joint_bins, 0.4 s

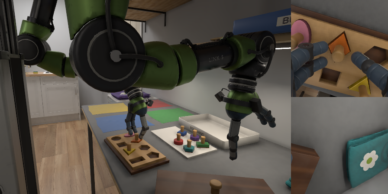R joints 0 -4 104 0 -112 0, 482 -221 947, 48 0 -88, 88 0 48, 126, tips 0 -75 146, 12 74 147, -12 74 147. L joints -13 -27 108 34 -65 107, 294 127 858, 1 8 -100, 26 -96 -7, 31, tips 0 24 146, 12 -23 147, -12 -23 146. Torso joints 787. Base. Camera 26 -508 1147, 43 88 -20, 90 -43 1

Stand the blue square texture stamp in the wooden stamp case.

128 128 128 128 128 128 255 128 128 128 128 128 128 128 128 128 141 153 125 132 99 126 62 128 128 128 128 128 128 128 128 128 128 128 128 128
